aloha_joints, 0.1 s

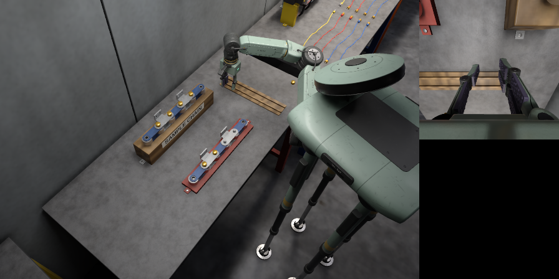R joints 50 104 -74 104 -72 102 -49, 687 36 100, -1 0 -100, 95 30 -1, 40. Torso joints 597. Base. Camera -203 782 1259, 47 -33 -81, -58 -82 0
[0.874, 1.816, -1.288, 1.819, -1.248, 1.776, -0.860, 0.33, 0.597, 0.000, 0.000, 0.000]

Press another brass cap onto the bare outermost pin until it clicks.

[0.891, 1.842, -1.359, 1.693, -1.271, 1.741, -1.017, 0.33, 0.598, 0.000, 0.000, 0.000]
